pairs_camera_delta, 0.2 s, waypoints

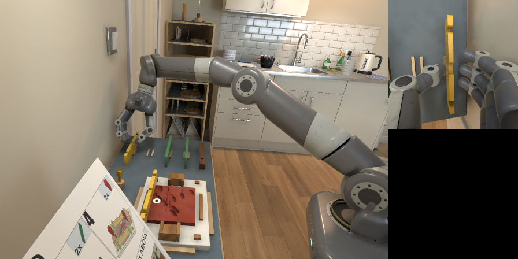R -235 31 919, -28 96 6, -96 -28 -4, 24, tips 0 -25 176, 30 23 178, 0 22 178, -30 22 178. Base. Camera 488, 8 -91 -40

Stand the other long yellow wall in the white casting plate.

position x=-1 y=+14 z=+6 rotation rx=+0.0 ry=+0.0 rz=+0.1 grip=-1 thumb thumb_x=+0 thumb_y=+0 thumb_z=+0 index index_x=+0 index_y=+0 index_z=+0 middle middle_x=+0 middle_y=+0 middle_z=+0 ring ring_x=+0 ring_y=+0 ring_z=+0 | base forward=+0 left=+0 turn_left=+0.0
